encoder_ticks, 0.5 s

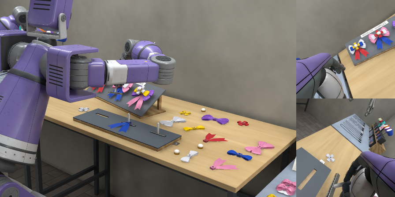R joints 117 33 -83 99 99 -60 -28, 500 16 142, 9 0 -100, 1 100 0, 0, tips 18 37 106, 20 53 108, 7 45 62, -10 43 55. L joints 27 72 43 129 80 -99 26, 388 381 249, 0 0 -100, -100 0 0, 96, tips 15 12 123, 21 -106 124, 4 -106 125, -13 -107 122. Torso joints 367. Base. Camera -835 -1191 690, 75 58 -32, 62 -79 3
3375,2424,1107,3180,3171,1365,1733,0,18,37,106,20,53,108,7,45,62,-10,43,55,2353,2867,2541,3516,2958,921,2345,96,15,12,123,21,-106,124,4,-106,125,-13,-107,122,367,0,0,2048

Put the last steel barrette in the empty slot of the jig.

3303,2415,1053,3246,3095,1435,1808,0,20,46,102,21,43,101,7,44,63,-10,42,56,2352,2865,2540,3517,2955,921,2344,96,15,12,123,21,-106,124,4,-106,125,-13,-107,122,368,0,0,2048
